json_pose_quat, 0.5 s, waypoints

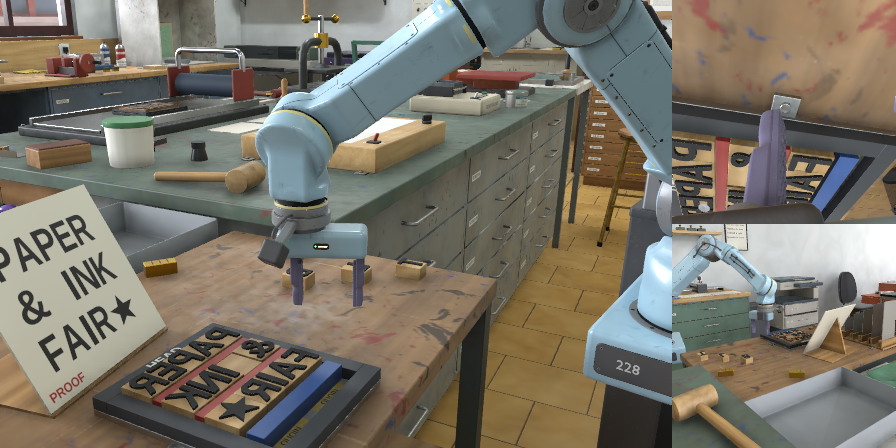R 499 -358 68, 0 1 -100, -57 82 1, 61. Base. Camera 1044 132 388, -74 -60 -30, -63 78 0
{"arm": {"position": [0.499, -0.358, 0.068], "rotation": [0.000, 0.301, -0.954, -0.003], "gripper": 0.061}, "base": [0.000, 0.000, 0.000]}

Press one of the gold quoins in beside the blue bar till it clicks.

{"arm": {"position": [0.358, -0.502, 0.068], "rotation": [0.000, 0.528, -0.850, -0.004]}}
